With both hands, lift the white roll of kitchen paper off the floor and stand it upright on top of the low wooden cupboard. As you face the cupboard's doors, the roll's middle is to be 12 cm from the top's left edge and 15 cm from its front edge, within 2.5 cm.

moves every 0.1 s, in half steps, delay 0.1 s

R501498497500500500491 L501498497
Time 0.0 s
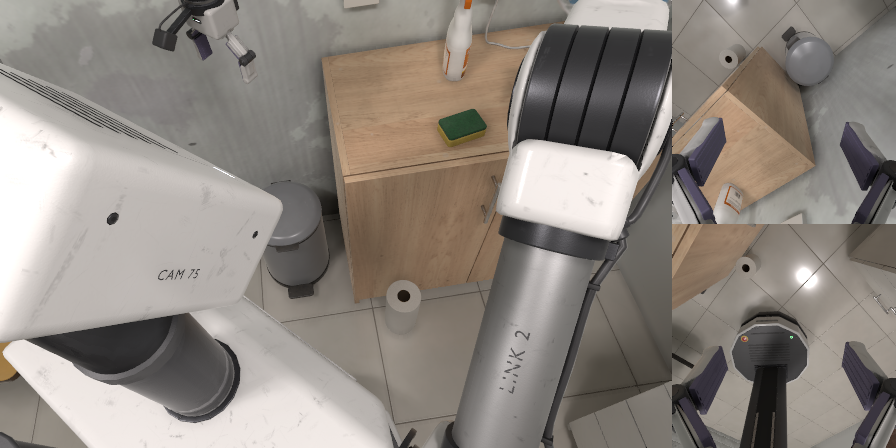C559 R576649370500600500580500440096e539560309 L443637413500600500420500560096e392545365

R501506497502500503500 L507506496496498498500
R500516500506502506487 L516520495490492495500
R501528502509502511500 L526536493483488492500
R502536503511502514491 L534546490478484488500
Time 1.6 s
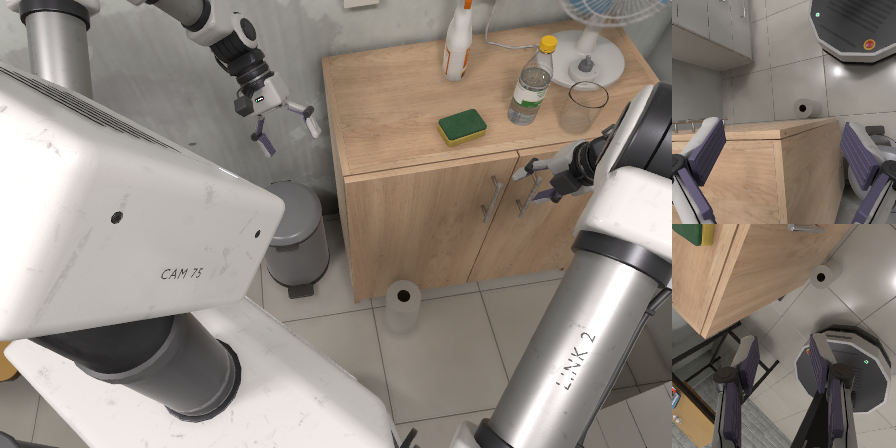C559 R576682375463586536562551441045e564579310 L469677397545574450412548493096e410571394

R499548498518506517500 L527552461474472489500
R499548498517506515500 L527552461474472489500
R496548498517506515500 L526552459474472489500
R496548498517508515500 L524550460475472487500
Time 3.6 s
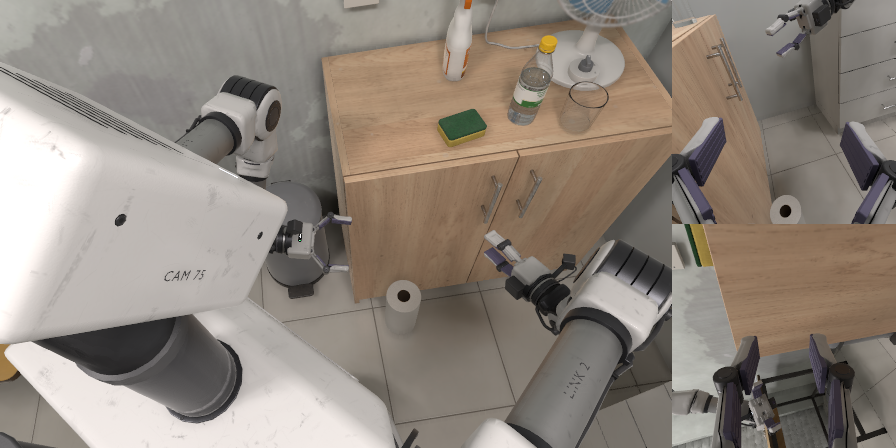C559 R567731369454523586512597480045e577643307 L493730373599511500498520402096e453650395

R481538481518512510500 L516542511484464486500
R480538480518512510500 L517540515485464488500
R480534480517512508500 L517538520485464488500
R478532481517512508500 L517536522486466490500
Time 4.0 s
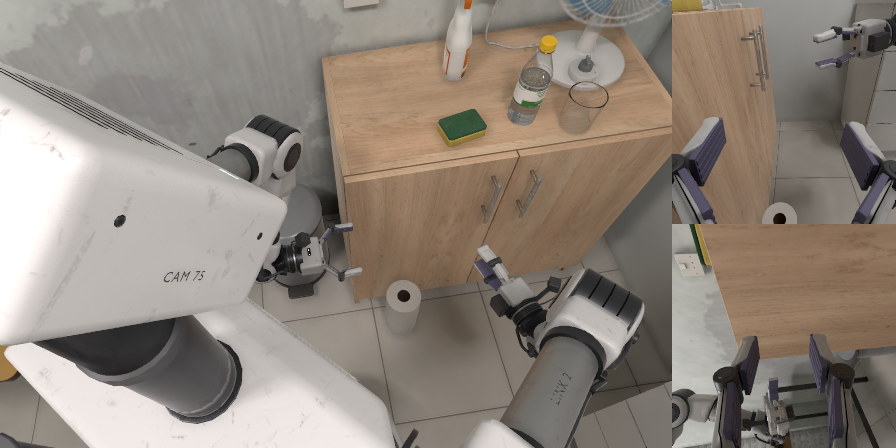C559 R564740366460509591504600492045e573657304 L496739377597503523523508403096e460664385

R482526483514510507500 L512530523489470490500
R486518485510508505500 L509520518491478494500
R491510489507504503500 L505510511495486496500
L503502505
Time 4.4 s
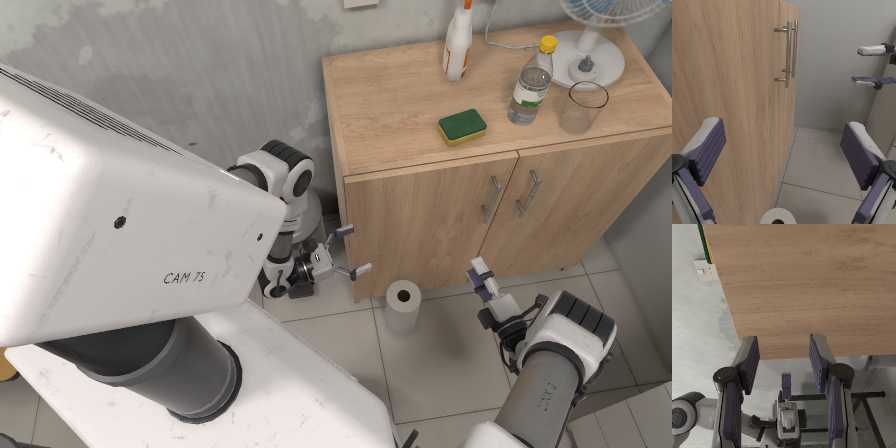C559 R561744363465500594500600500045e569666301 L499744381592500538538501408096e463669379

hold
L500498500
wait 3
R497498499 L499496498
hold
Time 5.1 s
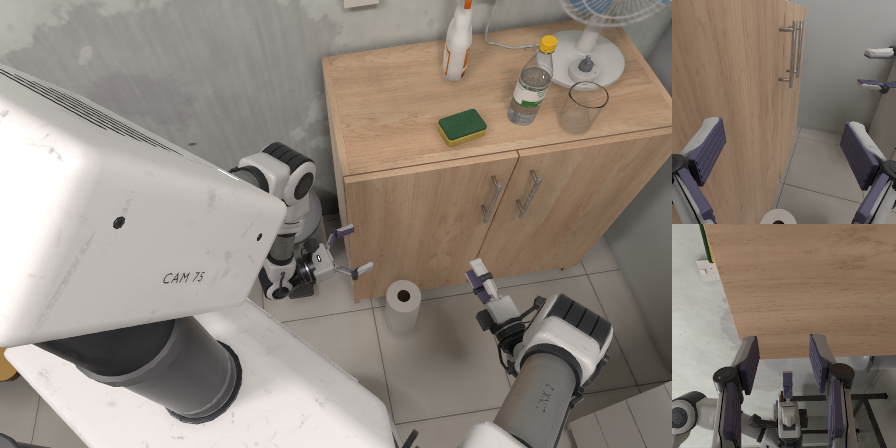C559 R561744363465500594500600500045e569667301 L499744381592500539539500408096e464669379

hold
hold
R499500498 L499502498
R499506498e499512498 L499508498e500510500
R499516498e500522500 L497518499e500520500
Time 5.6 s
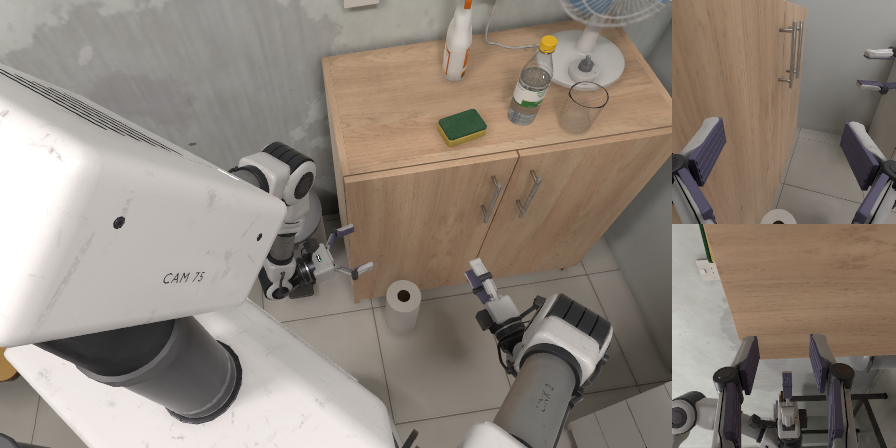C559 R560745363465500594500600500045e569668301 L499744381592500539539500408096e464670379

R499528498e500532500 L497528499e501530502
R499536498e500540500 L499536498e502538499
R499544498e496550498 L499544498e501546497
R499552498e493558493 L499552498e498552494
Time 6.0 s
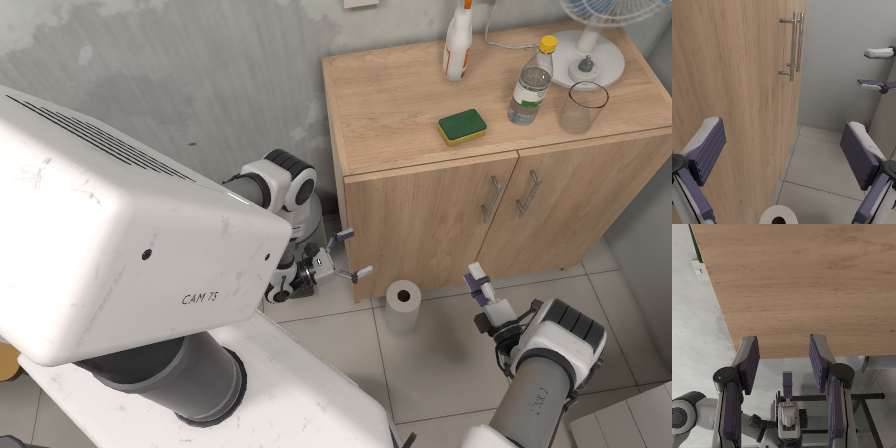C559 R560751363465500594500600500045e569675301 L499751381592500539539500408096e463678379

R499548498e494554494 L500548500e498548497
R499540498e497546499 L500540500e501542497
R499538498e499544498 L499540498e502542499
R499540498e499546498 L499542498e501544497
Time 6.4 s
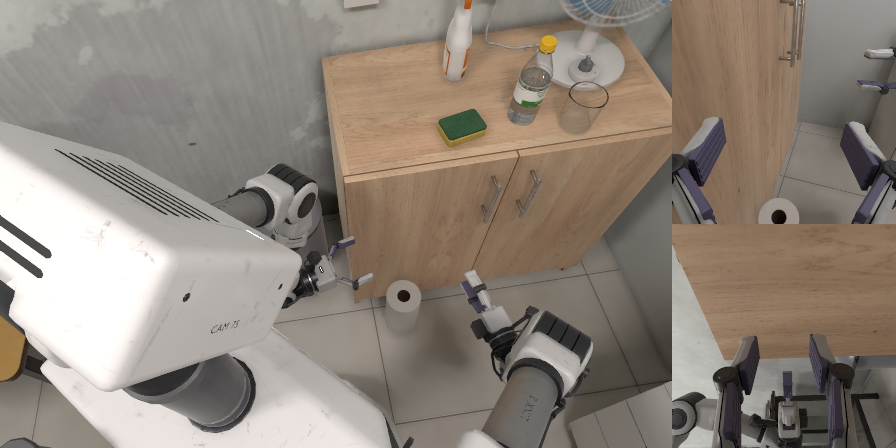C559 R560761363465500594500600500045e568685300 L499761381592500539539500408096e463688378

R499540498e499544498 L499540498e502542499
R500540500e499544498 L499540498e500542500
R500538500e500544500 L499538498e500542500
R499538498e500542500 L499538498e501540502
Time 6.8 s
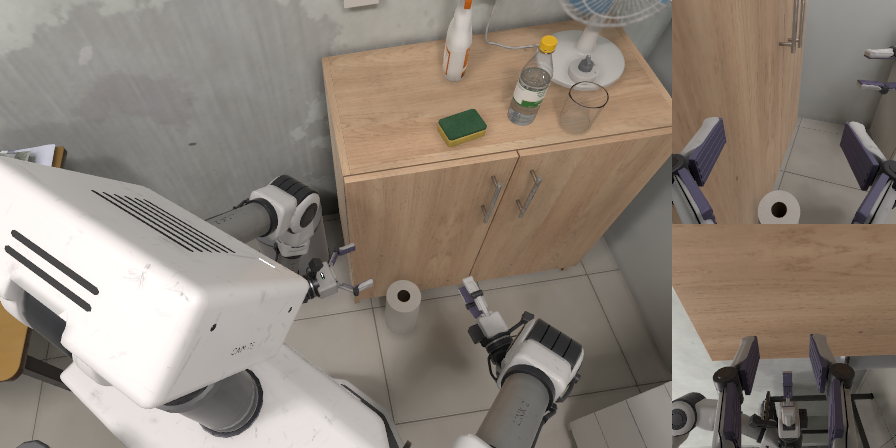C559 R560770363465500594500600500045e568694300 L499770381592500539539500408096e463696378

R499540498e500544500 L499540498e500542500
R499544498e497548499 L499544498e499546498
R499540498e499546498 L500540500e500544500
R499540498e499546498 L500540500e500544500
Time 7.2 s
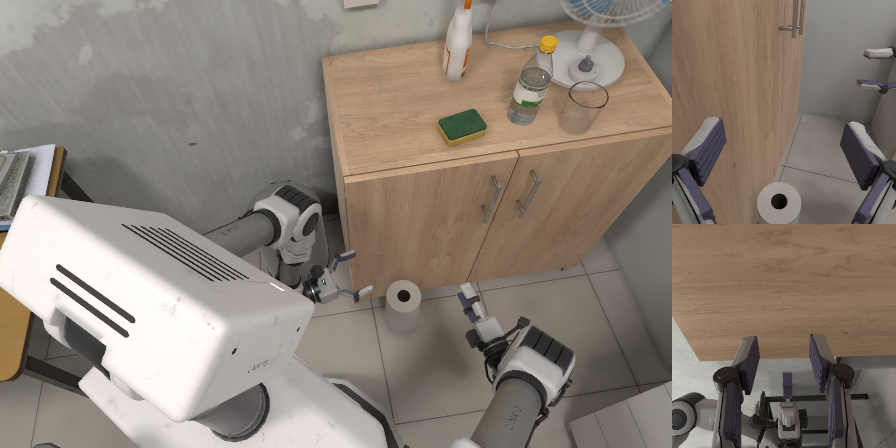C559 R560779363465500594500600500045e568703300 L499779381592500539539500408096e463705378

R500538500e500544500 L499538498e500542500
R499540498e500544500 L499540498e500542500
R499542498e497548499 L500542500e499546498
R499542498e497546499 L500542500e499544498
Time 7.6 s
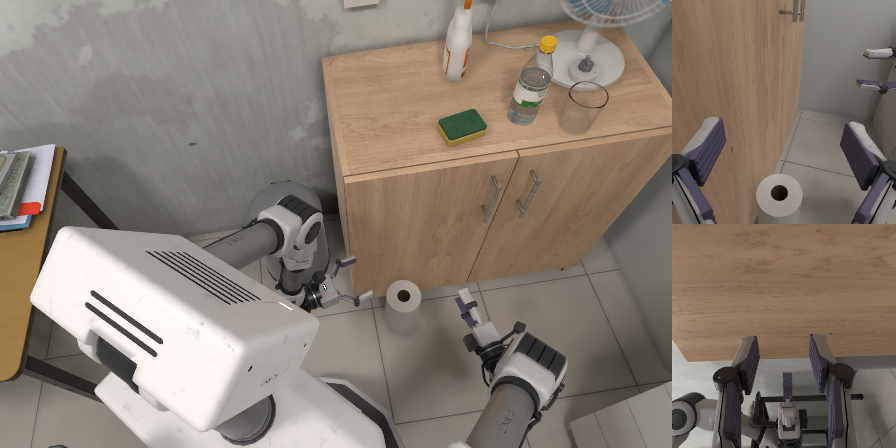C559 R560788363465500594500600500045e568712300 L499788381592500539539500408096e463714378

R500538500e500544500 L499540498e500542500
R500538500e500544500 L497540499e500542500
R499540498e499546498 L497540499e500544500
R499540498e499546498 L500540500e500542500
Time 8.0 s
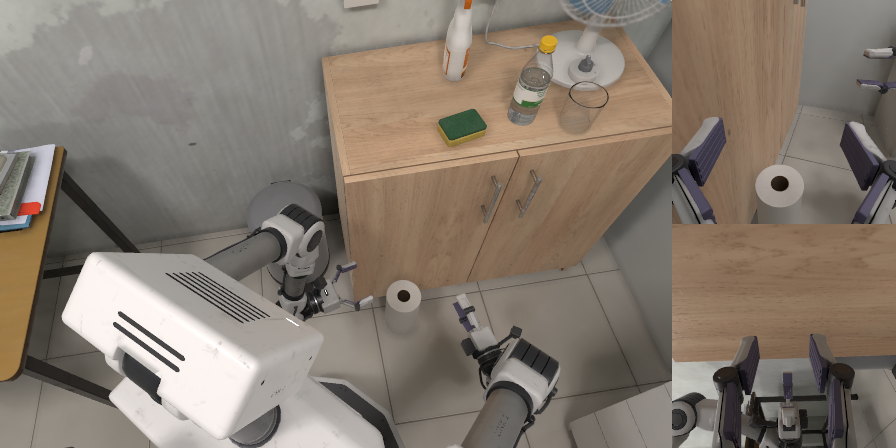C559 R560797363465500594500600500045e568721300 L499797381592500539539500408096e463723378

R499536498e500542500 L500538500e502540499
R499532498e502536503 L500532500e504536502
R500522500e503524505 L499522498e505526504
R500512500e502516503 L499510498e504516502
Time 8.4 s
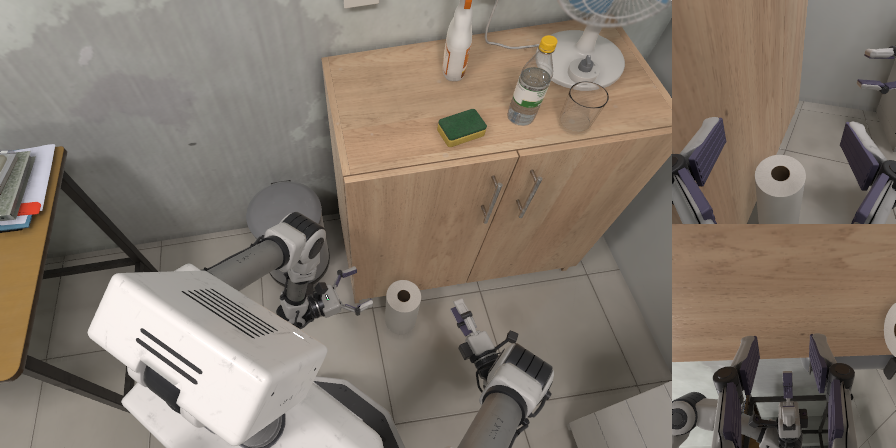C559 R560805363465500594500600500045e569728301 L499805381592501539539500408096e464730379

L500502500499500498500
hold
hold
L499500498
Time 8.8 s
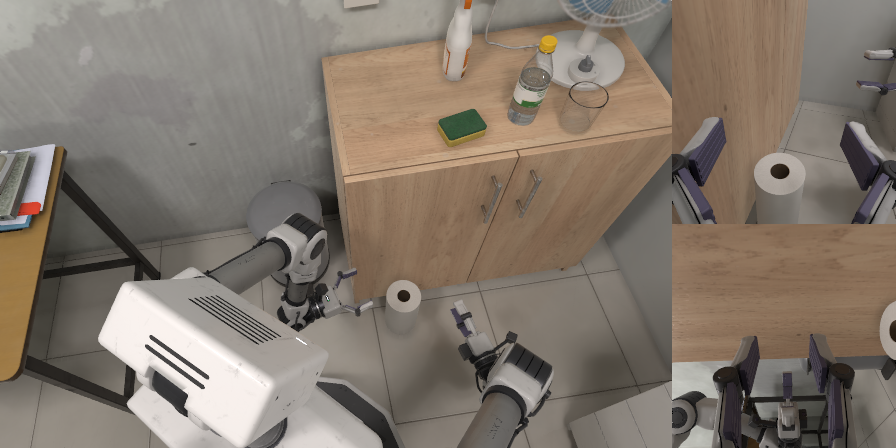C559 R560805363465500594500600500045e569728301 L499805381592500539539500408096e464731379

hold
R499500498 L499502498
R499506498e497510499 L499508498e500508500
R499516498e497520499 L500516500e500518500
R500526500e497530499 L500526500e502528499
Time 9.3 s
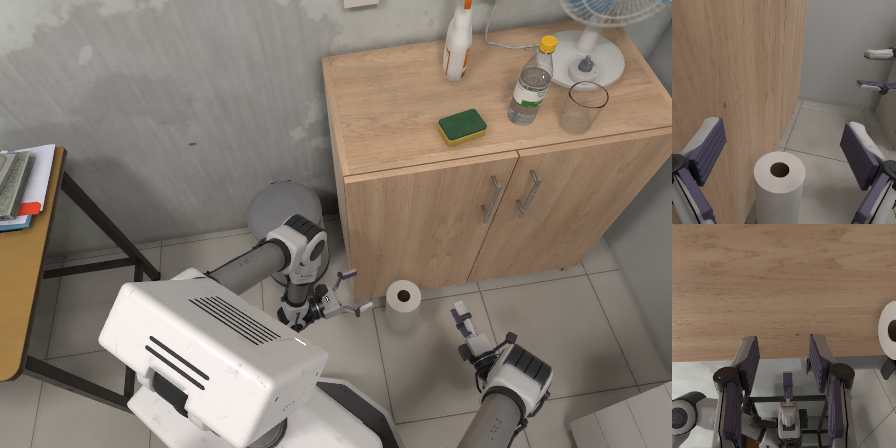C559 R560807363465500594500600500045e569730301 L499807381592500539539500408096e464733379

R500534500e497540499 L500534500e500536500
R499544498e496550498 L499544498e499546498
R499552498e494558494 L499552498e498552497
R500550500e495556496 L500550500e498552497
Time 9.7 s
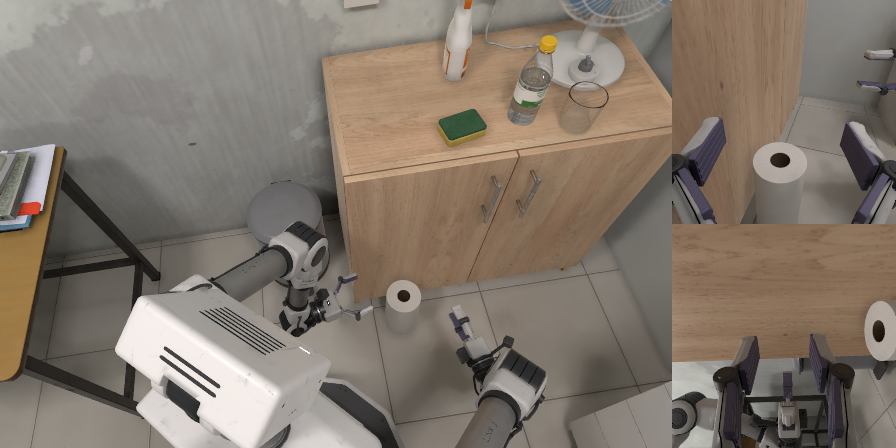C559 R560817363465500594500600500045e569739301 L499817381592500539539500408096e463742378

R500546500e496550498 L500546500e499548498
R499542498e497548499 L499544498e500546500
R499542498e497546499 L499542498e500544500
R500542500e497546499 L499542498e500544500
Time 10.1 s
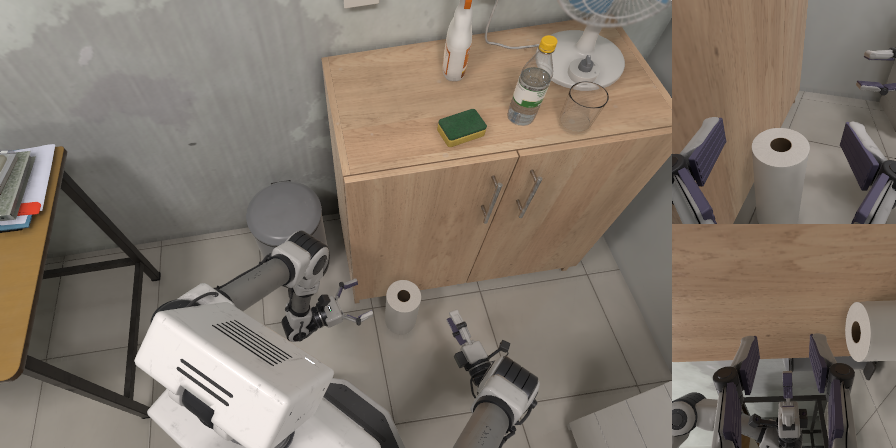C559 R560826363465500594500600500045e568749300 L499826381592500539539500408096e463751378

R500544500e497548499 L500544500e499546498
R499540498e498546501 L500542500e500544500
R499540498e497546499 L499542498e500544500
R500540500e497544499 L499540498e500542500
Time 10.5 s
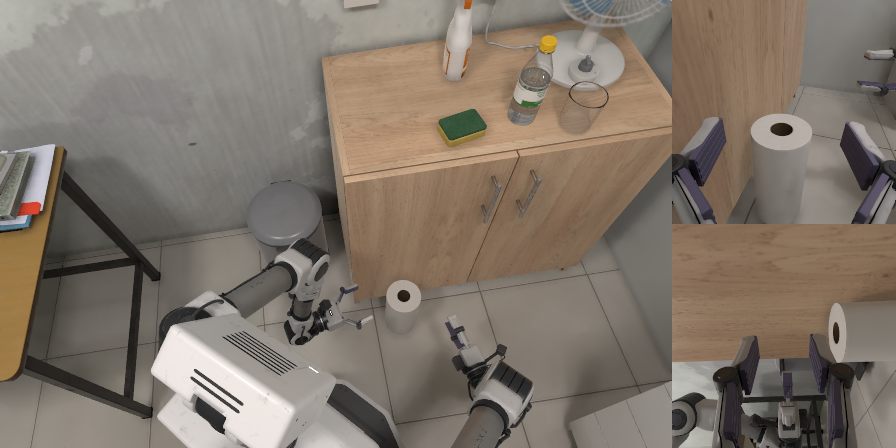C559 R560835363465500594500600500045e568758300 L499835381592500539539500408096e463761378

R500540500e498544501 L499540498e500542500
R499540498e500544500 L500540500e500542500
R499542498e497546499 L500542500e500544500
R499542498e497548499 L500542500e500544500
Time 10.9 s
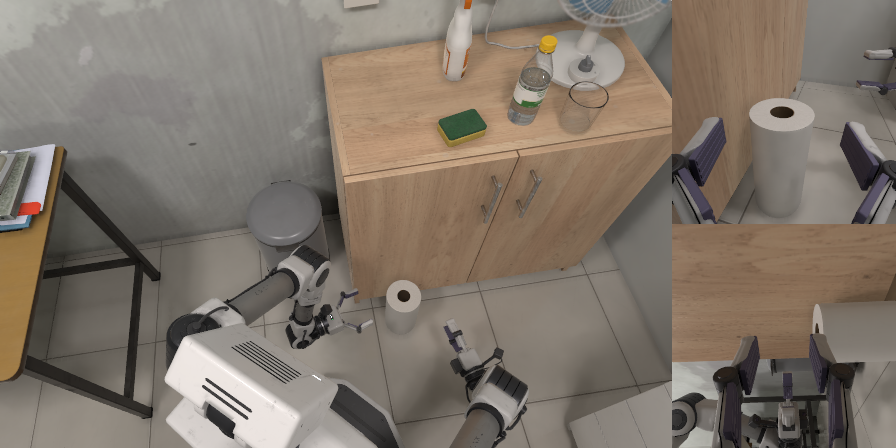C559 R560845363465500594500600500045e568767300 L499844381592500539539500408096e463769378

R500542500e497546499 L500542500e500544500
R500540500e498546501 L499542498e500544500
R500540500e497546499 L499542498e500544500
R499542498e497546499 L500542500e500544500
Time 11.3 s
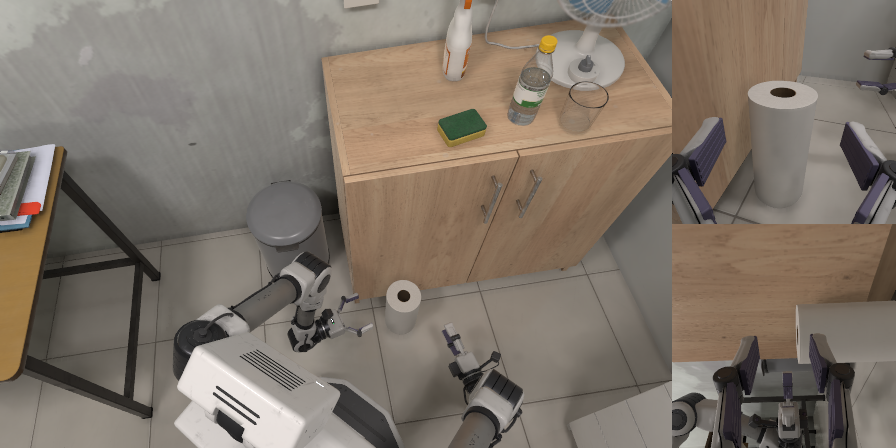C559 R560853363465500594500600500045e568776300 L499853381592500539539500408096e463779378

R499544498e497548499 L500542500e500544500
R500540500e500544500 L500540500e501542502
R500538500e501542502 L500540500e501542502
R500534500e502538503 L500536500e502540503
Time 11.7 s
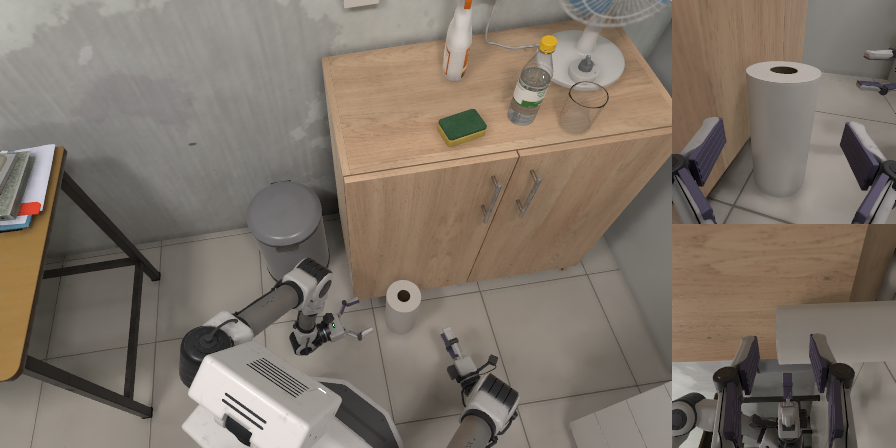C559 R560863363465500594500600500045e568785301 L499862381592500539539500408096e463788378

R500528500e503530505 L498528501e503532505
R500518500e501522502 L498516501e502522503
L500506500
hold
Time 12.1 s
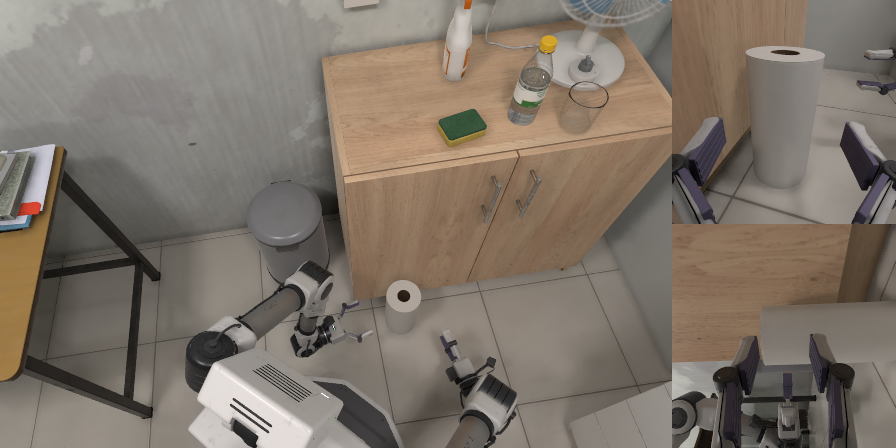C559 R560867363465500594500600500045e569789301 L499866381592500539539500408096e464792379

hold
hold
hold
R491504513 L514504507
R484508527 L530508517
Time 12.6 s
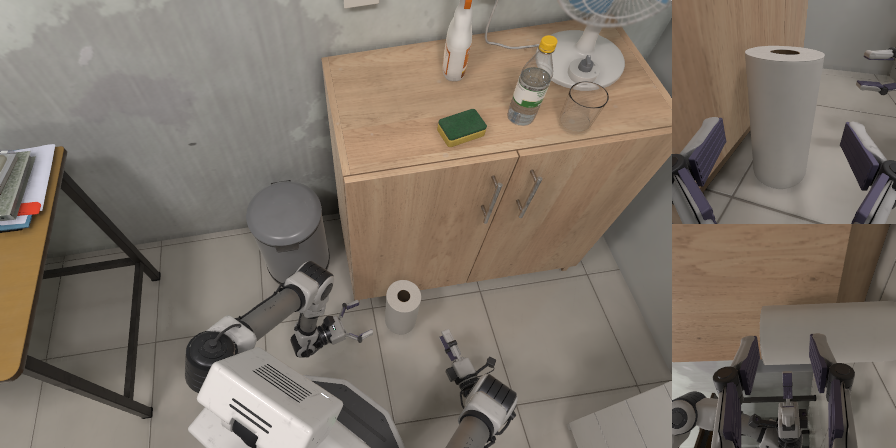C559 R560867363465500594500600500045e568790301 L499867381592500539539500408096e464792379

R478510543502502499500 L544512524
R475512554 L551514524501498502500
R470514564 L558514524
R468514568 L562514522
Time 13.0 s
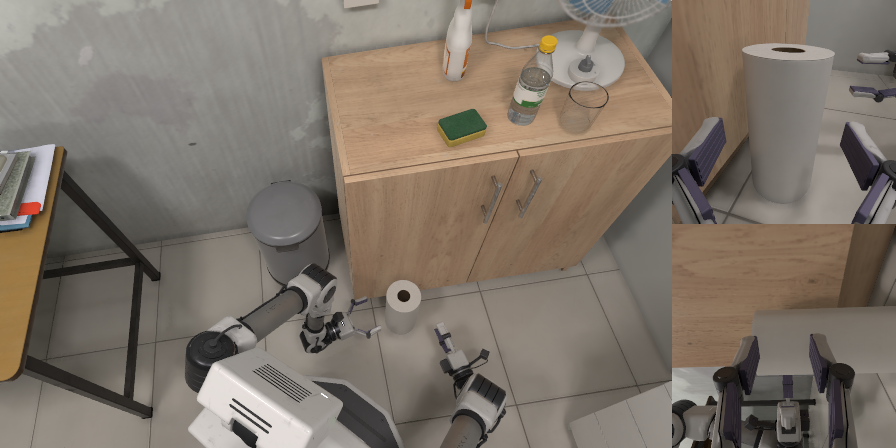C559 R556870373465499594500600501045e561796303 L509870386592500539539500408096e467793376

R463510560 L562510519
R462508548 L560508519
R467502533 L550504518
R473500520 L540502514
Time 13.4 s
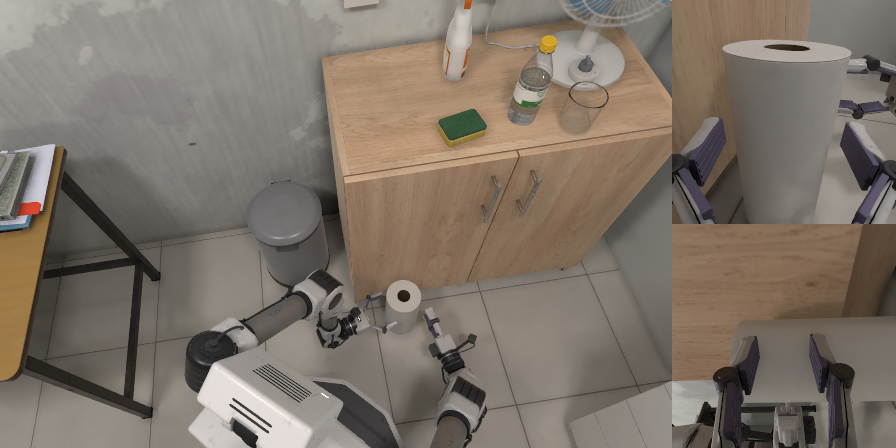C559 R548872385465499594500600501045e552801303 L521872390592500540540500408096e471794372

R481500507 L536500508
R487500499 L534498502
R484498494 L538498499500500500500
R481498493 L538498497
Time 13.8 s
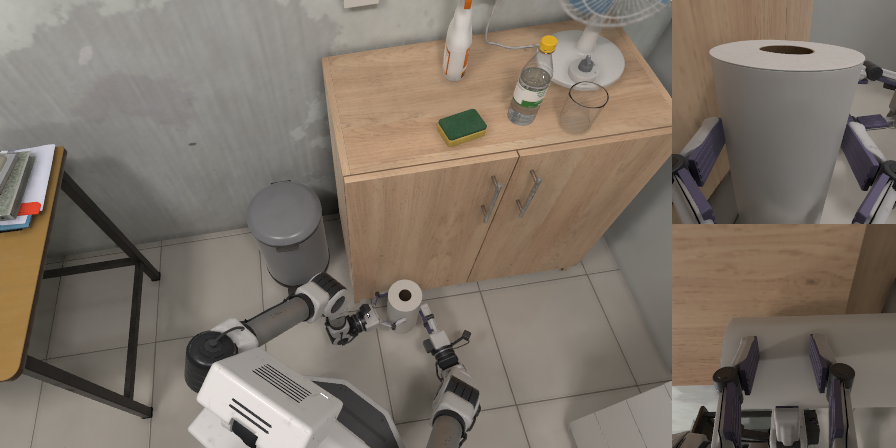C559 R546872386467499594500600501045e552800304 L527872392591500540540500409096e473794370

R480498494 L533498493
R481498496 L528498492500502500490
R488498500 L516498485500504500491
R489496502 L507498481500504500482
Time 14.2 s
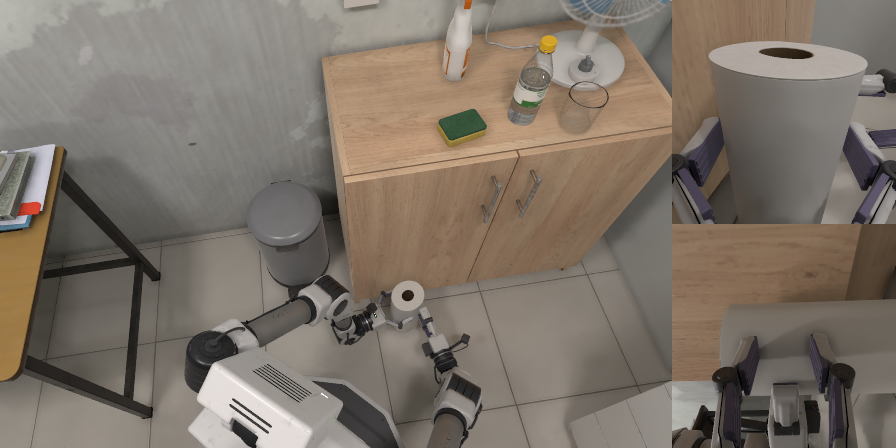C559 R545872383467499594500600501045e552799305 L532872393591500542542500409094e474794369

R491496504 L504498483
R494496506 L503498486
hold
hold
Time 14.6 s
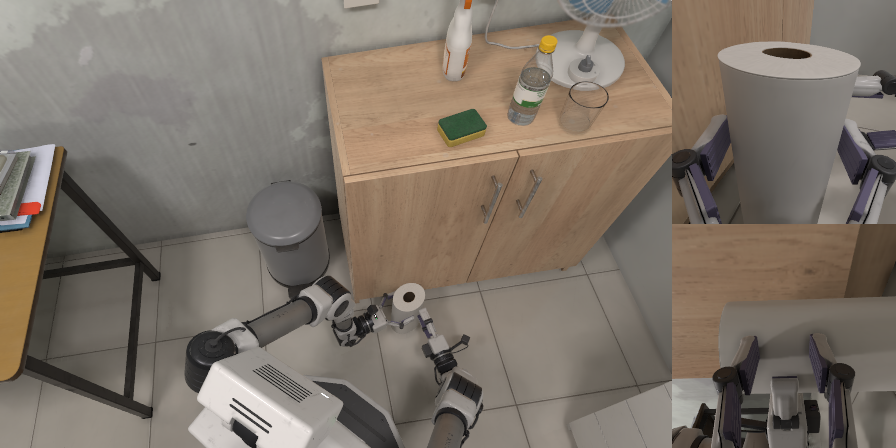C559 R545872382466500594500600500045e553799305 L531872392591500542542500409086e475794368

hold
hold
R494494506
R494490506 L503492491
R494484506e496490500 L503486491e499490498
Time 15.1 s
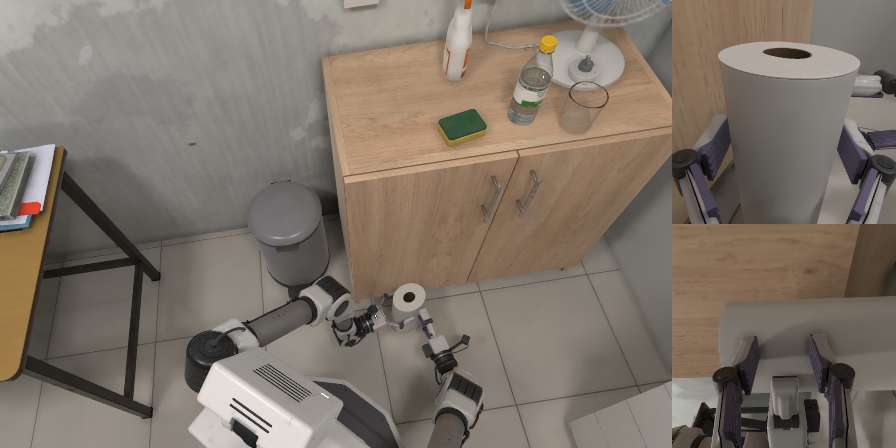C559 R545872382466500594500600500045e553798305 L531872392591500542542500409086e475793369

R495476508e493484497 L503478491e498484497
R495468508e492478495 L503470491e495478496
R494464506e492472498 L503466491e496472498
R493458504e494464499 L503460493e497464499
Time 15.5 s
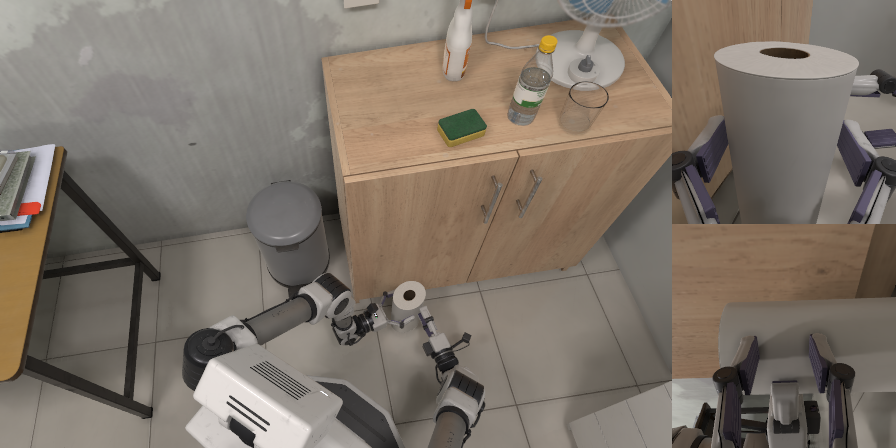C559 R545866383466500594500600500045e553793305 L532866391591500541541500409091e475788368

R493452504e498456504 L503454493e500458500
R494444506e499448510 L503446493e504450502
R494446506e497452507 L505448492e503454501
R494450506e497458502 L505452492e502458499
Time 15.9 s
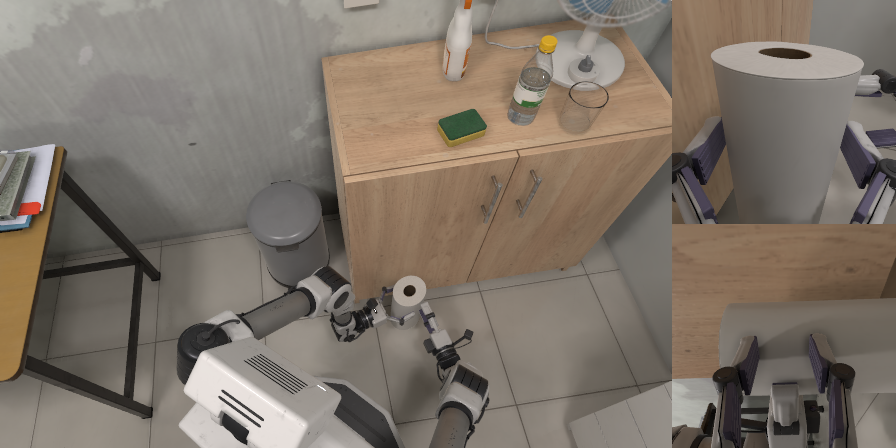C559 R545856382466500594500600500045e554782306 L531856391591500541541500409094e475778369

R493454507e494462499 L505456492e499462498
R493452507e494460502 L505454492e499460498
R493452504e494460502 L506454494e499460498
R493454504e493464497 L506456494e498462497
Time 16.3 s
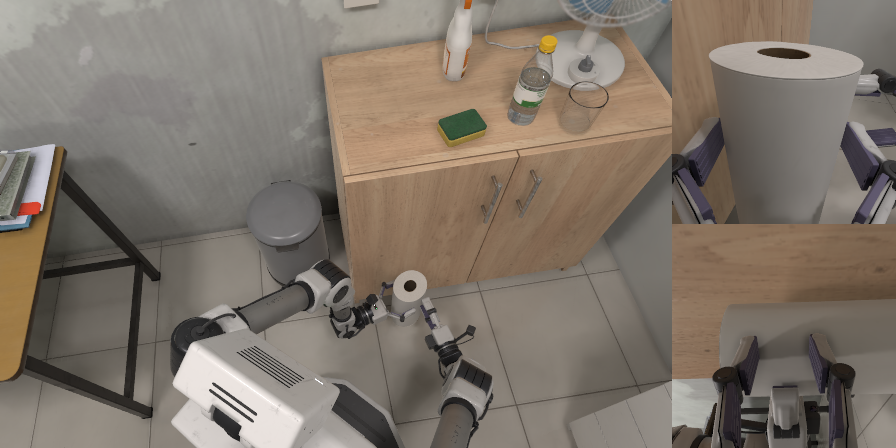C559 R545847382466500594500600500045e554773307 L531847391591500541541500409096e475769369

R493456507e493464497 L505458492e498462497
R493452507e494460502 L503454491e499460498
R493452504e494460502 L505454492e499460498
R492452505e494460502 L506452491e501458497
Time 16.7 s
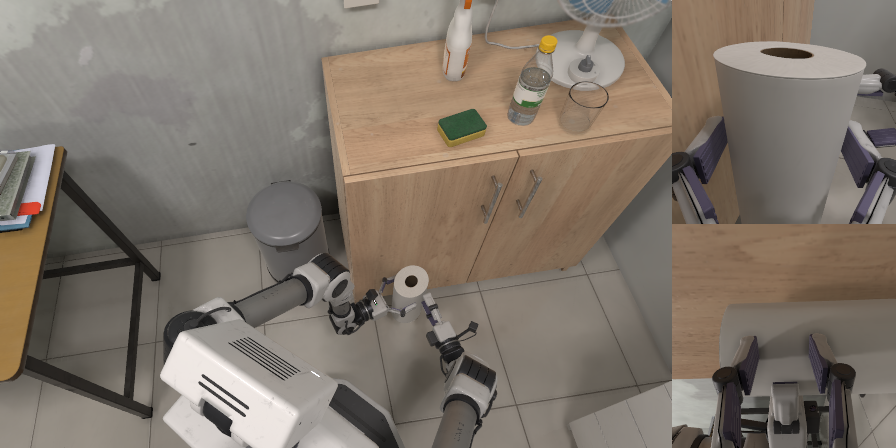C559 R545838382466500594500600500045e554764306 L531838391591500541541500409088e475760369

R490454507e493462500 L506454494e499460498
R492456505e493464500 L506456494e499462498
R492456505e494464499 L506456494e499462498
R492456505e494464499 L506456494e499462498
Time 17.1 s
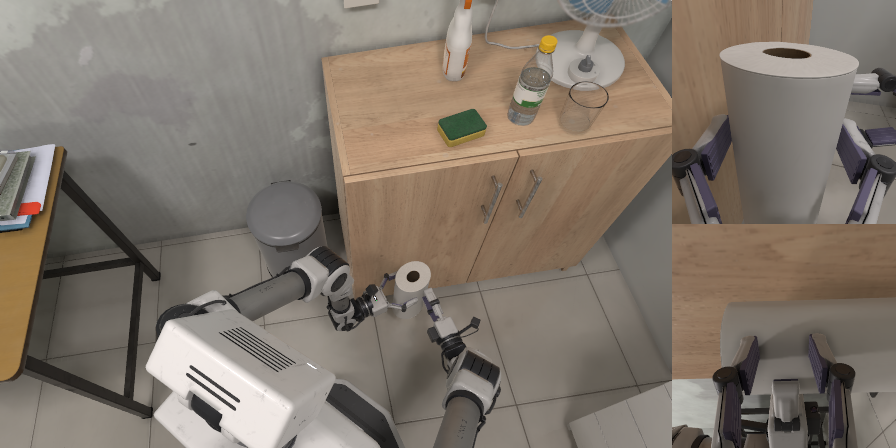C559 R545830383466500594500600500045e554756307 L531830391591501541541500409086e475751369

R492456505e494464499 L506456494e499462498
R492456505e494464499 L506456491e501462497
R492456505e494462499 L506456491e501462497
R492454505e496462500 L507454493e501462497
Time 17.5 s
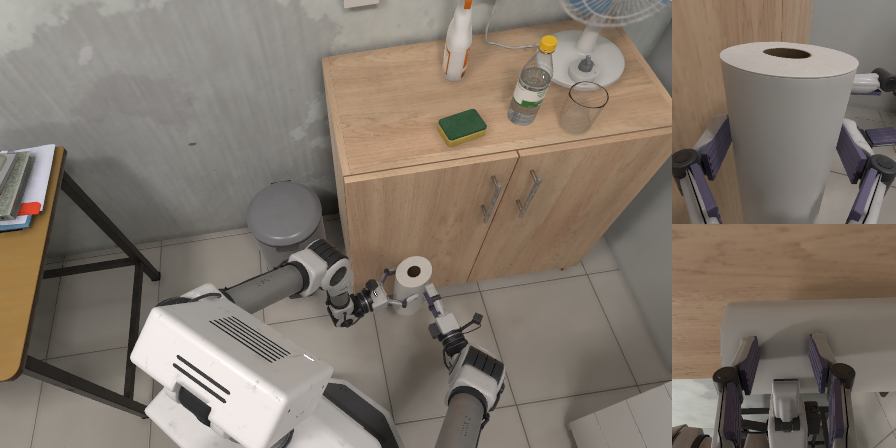C559 R545821383466500594500600500045e554747307 L531821391591501541541500409086e475742369

R492456505e493464500 L507456493e499462498
R492456505e493464500 L506456494e499462498
R492456505e493464500 L505456492e501462497
R492456505e493464500 L505456492e501462497
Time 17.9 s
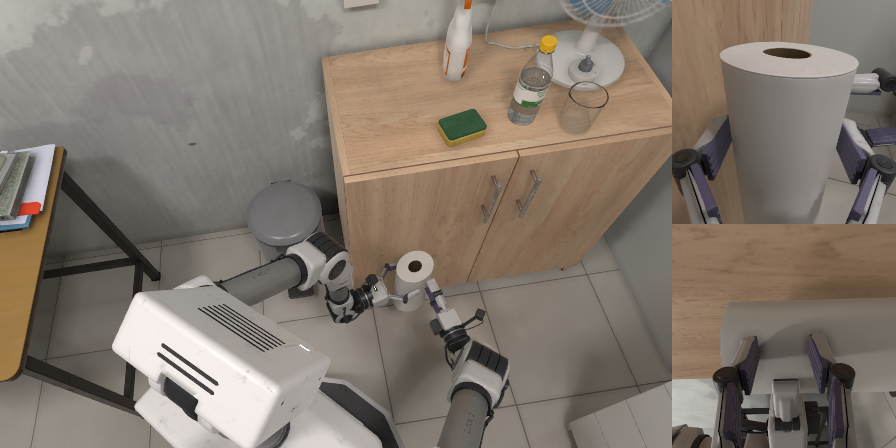C559 R545813383466500594500600500045e554738307 L531813391591501541541500409086e475734369

R492456505e494464499 L507456493e500462496
R492458505e493466497 L507458493e498464497
R492458505e492468498 L505458492e498464497
R492456505e493464500 L505456492e501462497
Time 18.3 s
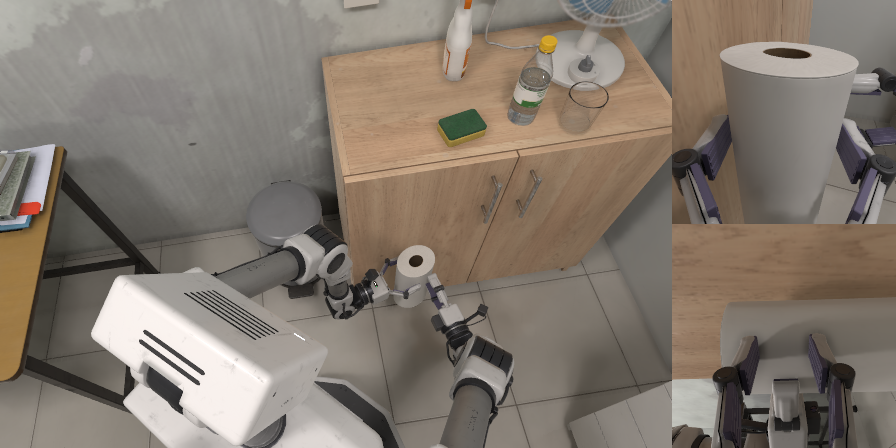C559 R545804383466500594500600500045e554730306 L531804391591500541541500409086e475726369

R492456505e493464500 L506456491e501462497
R492456505e494462502 L507456493e501462497
R492458505e493466500 L506458491e498464497
R492458505e492466498 L505458492e498464497
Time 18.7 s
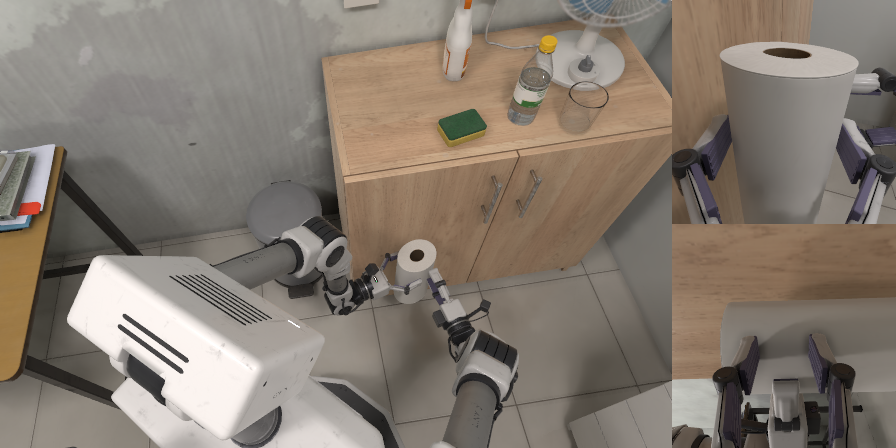C559 R545796383466500594500600500045e554722306 L531796391591501541541500409086e475717369

R492454505e493462500 L505454492e499460498
R492452505e494460502 L507452493e501458497
R492454505e493462500 L507454493e499460498
R492456505e493464500 L506456491e499462498
